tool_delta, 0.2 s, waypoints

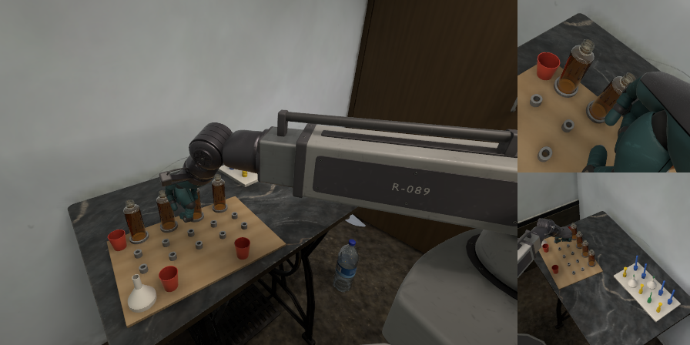R -183 386 491, -8 99 -11, -67 3 74, 11, tips 18 27 104, 18 68 105, 6 36 86, -9 31 78, -18 32 70. Base. Camera 499, 1 48 88, 100 -1 0

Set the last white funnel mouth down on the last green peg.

R545475517502500490499t500500501i500499500m500500499r500499499l500500501 B500500500
